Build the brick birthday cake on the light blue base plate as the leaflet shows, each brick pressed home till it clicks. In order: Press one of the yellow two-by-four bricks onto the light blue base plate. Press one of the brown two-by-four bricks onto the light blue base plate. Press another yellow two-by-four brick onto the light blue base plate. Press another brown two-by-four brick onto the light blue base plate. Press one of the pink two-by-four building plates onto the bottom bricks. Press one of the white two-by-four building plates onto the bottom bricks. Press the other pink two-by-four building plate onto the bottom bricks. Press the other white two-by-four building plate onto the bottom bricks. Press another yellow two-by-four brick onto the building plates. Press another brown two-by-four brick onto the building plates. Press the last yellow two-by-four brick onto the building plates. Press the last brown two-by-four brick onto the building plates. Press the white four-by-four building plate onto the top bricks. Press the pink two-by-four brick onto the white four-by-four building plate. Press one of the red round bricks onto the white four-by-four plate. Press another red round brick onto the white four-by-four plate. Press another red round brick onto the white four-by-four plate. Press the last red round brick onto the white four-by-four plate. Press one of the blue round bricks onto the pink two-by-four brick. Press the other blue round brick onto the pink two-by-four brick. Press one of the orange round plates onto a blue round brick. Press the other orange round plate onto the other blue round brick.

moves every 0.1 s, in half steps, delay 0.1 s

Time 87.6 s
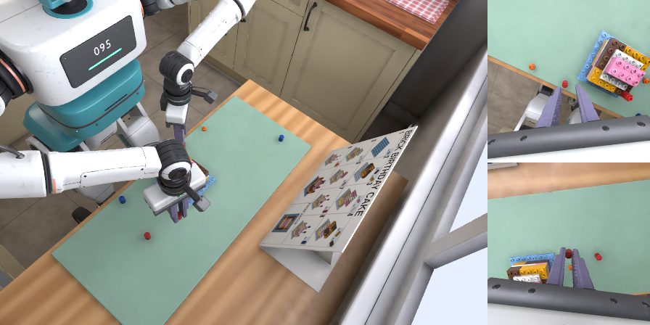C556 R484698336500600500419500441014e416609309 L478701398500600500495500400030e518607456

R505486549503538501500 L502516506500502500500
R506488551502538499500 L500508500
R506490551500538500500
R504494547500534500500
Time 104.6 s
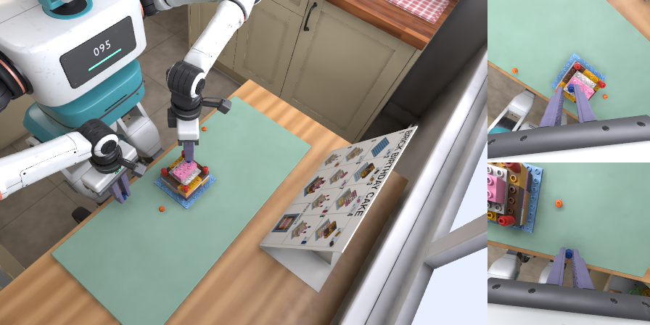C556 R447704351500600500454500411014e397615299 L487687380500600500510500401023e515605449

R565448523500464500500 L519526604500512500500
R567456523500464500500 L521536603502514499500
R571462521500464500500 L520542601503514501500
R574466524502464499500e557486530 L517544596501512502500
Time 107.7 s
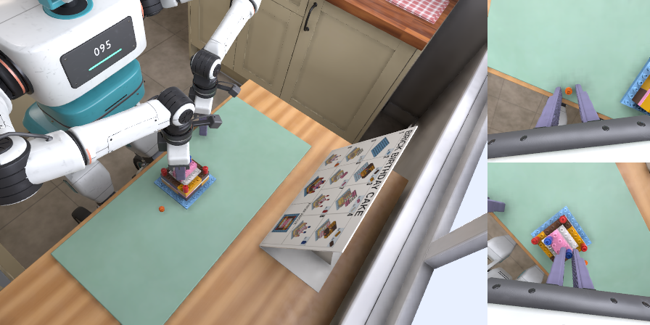C556 R482693363500600500514500401024e426613314 L494713418500600500493500400029e523619482

hold
hold
R500492500 L499494498
R500470500 L498480489
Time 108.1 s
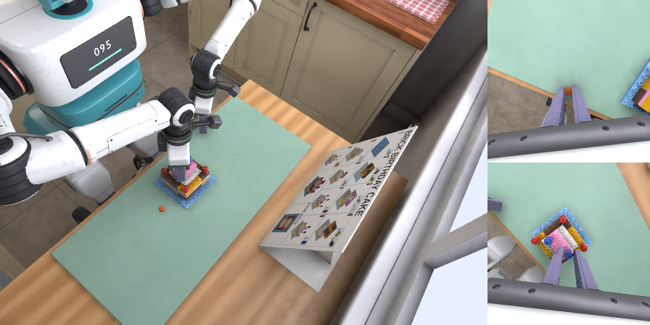C556 R482692363499600500514500401023e426613314 L494713418500600500493500400015e523619482

R494460490500504500500 L494464473500496500500
R475472461500508500500 L490450452500492500500
R458494439500512500507 L488442434500490500500
R452522429500514500500e431508456 L487440428500490500500
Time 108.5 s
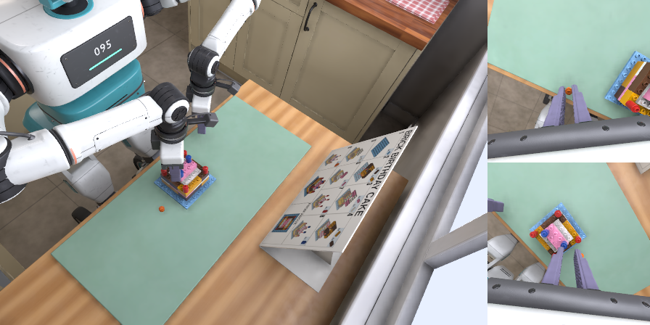C556 R477687355500600500509500400023e418611309 L492702408500600500498500400015e522613473

R450542430500514500500e434518459 L487444428500490500500
R451550431500514500500e436526463 L487446425500490500500
R453554435500512500500e439528468 L486448423498490501500
R461550442500512500500 L486452423498490501500
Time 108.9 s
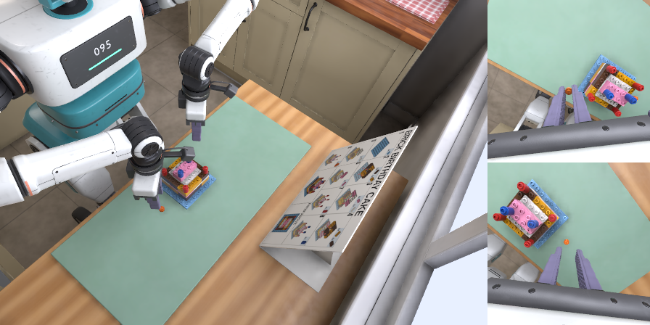C556 R466697340500600500498500400030e403616301 L489690391500600500506500400015e519607458

R469540456498510501500 L486460423499490498500
R480528472498506501500 L487472428499492498500
R490514485 L489488443500494500500
L496504467498496501500
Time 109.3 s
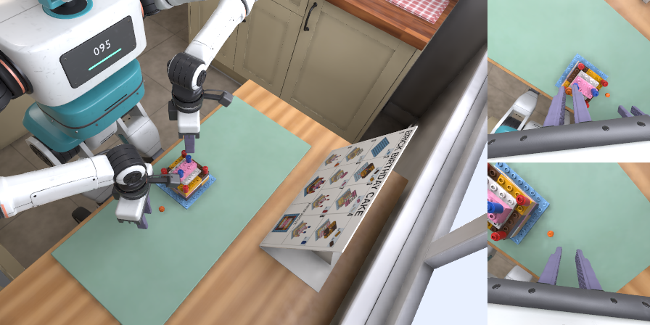C556 R461704333500600500493500400030e397619298 L486684376500600501512501401015e514605445

R500502500500500500500 L499512487
L501508497497498499500
hold
hold
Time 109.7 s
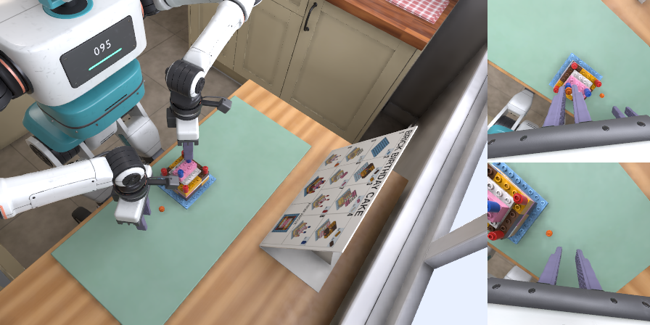C556 R461704333500600500493500400030e397619298 L486685374500600499513499401015e514605444

L501508502
L501518502
L501520502
L500516500
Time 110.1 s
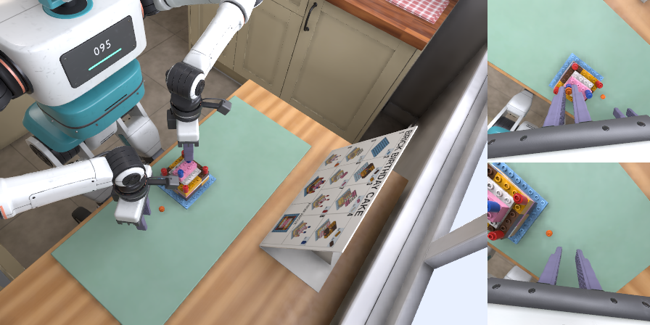C556 R461704333500600500493500400030e397619298 L486688375500600499513499401015e514607443

L500516500
L500516500
L500506500
L500502500
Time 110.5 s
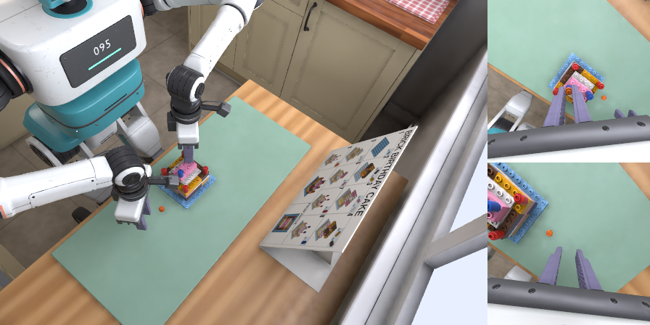C556 R461704333500600500493500400030e397619298 L486689375500600499513499401015e514607443

L500500500
hold
hold
L500500500500500500510
L500500500500500500508
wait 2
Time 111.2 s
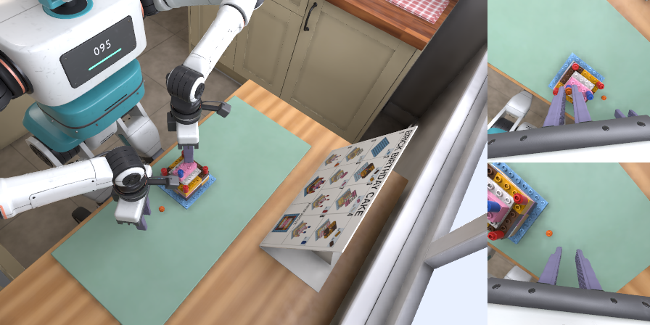C556 R461704333500600500493500400030e397619298 L486689375500600499513499401025e514607443

R502498503500504500500 L501488502
R506494506500510500500 L502468503
R510494512500518500500 L515456519500500500537
R513496520500524500500 L536456548
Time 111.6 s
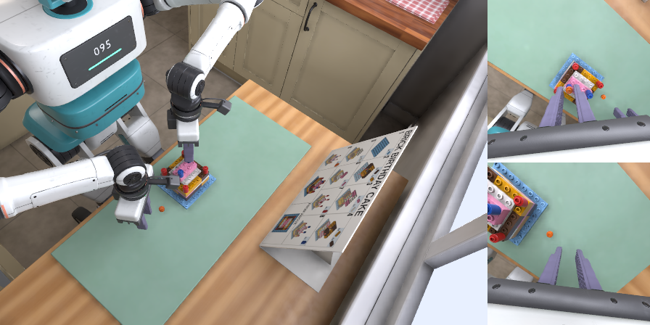C556 R462703334500600500488500401030e399619299 L487685375500600499513499401023e515605446

R516498525500530500500 L553464571e517484582
R518498529500532500500 L558478579
R519500526500530500500 L559490581
R519502526500530500500 L562498582
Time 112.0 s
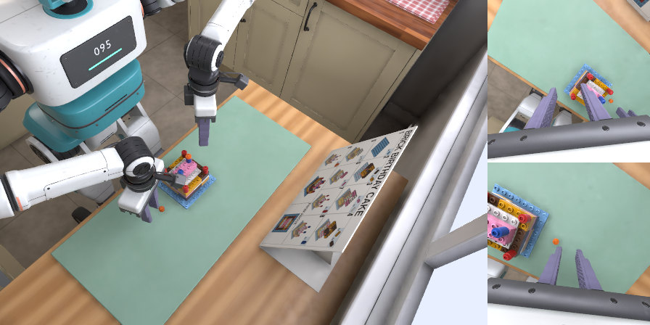C556 R466703340500600500466500406030e405618301 L498678391500600499513499401060e519604466

R516504525500528500500 L557502578
R514504522500526500500 L551504569
R510504515500520500500 L539506553
R506504510500512500500 L523506533
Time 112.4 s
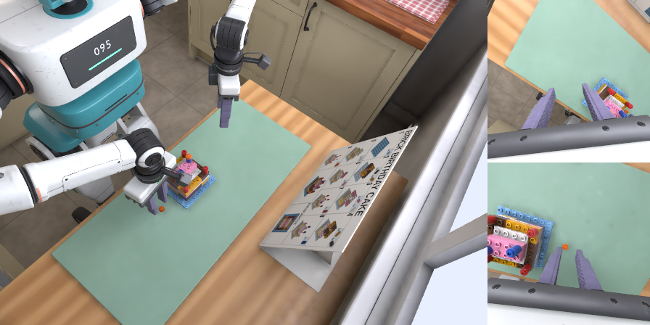C556 R469703345500600500447500415030e410617303 L510679407500600499513499401060e520608483

L511504514
L505502504
hold
hold
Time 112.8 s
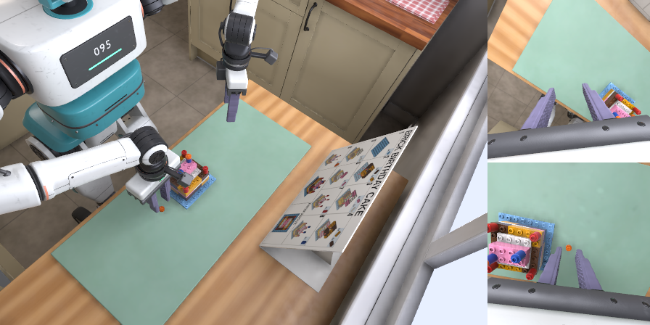C556 R470704345500600500444500417030e411617303 L512679410500600499513499401060e520609485

R500520500e503502501
R500538500
R500540500 L500500500
R501532502
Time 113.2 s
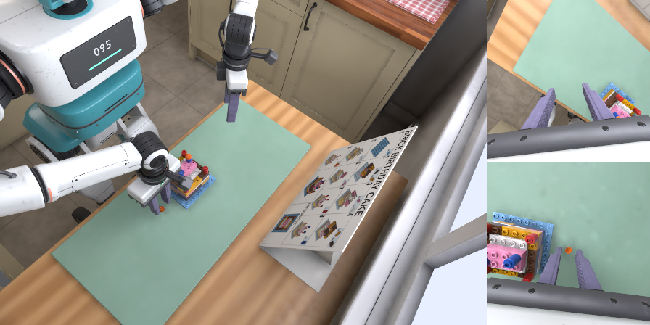C556 R470710345500600500444500417030e412620303 L512679410500600500513500401060e520609485

R500522500
R500510500
R500504500
hold
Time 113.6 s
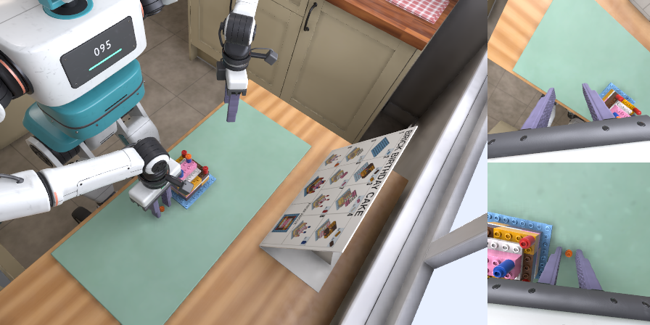C556 R470713346500600500444500417030e413621303 L512679410500600499513499401060e520609485

hold
R500500500500502500470
hold
hold
hold
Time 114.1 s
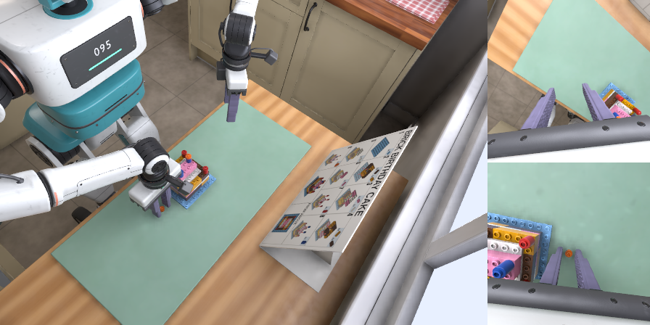C556 R470713346500600500444500417015e413621303 L512679410500600499513499401060e520609485

R500496500
R500476500
R501452502
R503422505500502500500
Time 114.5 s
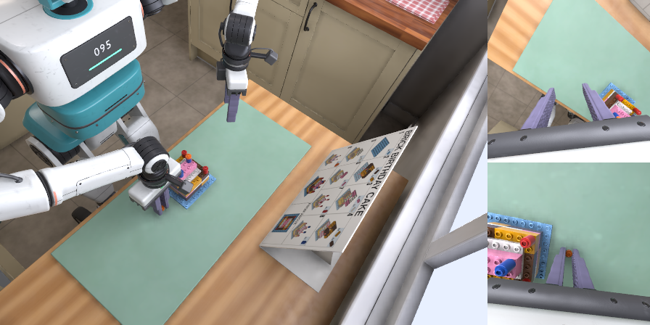C556 R470710346500600500444500417015e412619303 L512679410500600499513500401060e520609485

R510404515500504500500
R524404534500504500500e519450526
R536420553501504502500e541454538
R544446562501504502500
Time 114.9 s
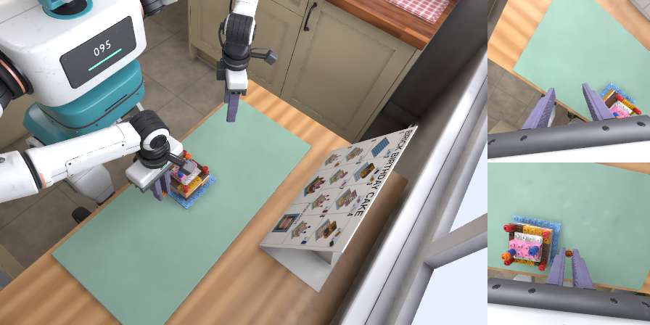C556 R473692349500600500442500419015e413611306 L512679410500600500513500401060e520609485

R543472563
R531492544500502500500
R517506522
hold
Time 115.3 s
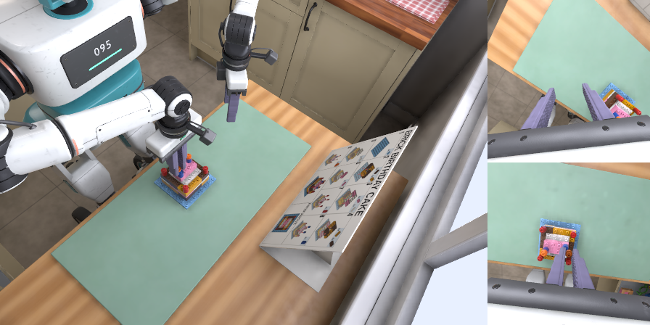C556 R481685362499600500440499420015e425607315 L512679410500600500513500401060e520609485

R501504502501500497500
hold
hold
R502508499
